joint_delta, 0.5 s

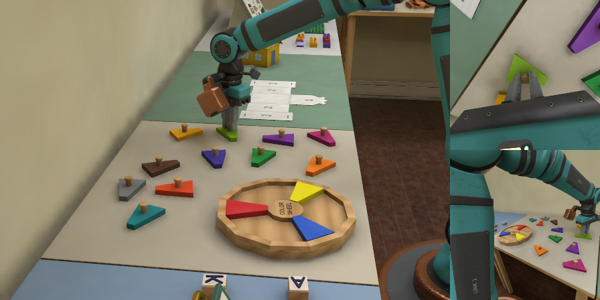R joints 2 11 106 0 63 -74, 731 -25 30, 0 0 -100, -95 31 0, 17. Camera 117 1372 632, 37 -83 -41, -91 -41 0

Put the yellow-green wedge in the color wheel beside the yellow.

R500489486501523500483
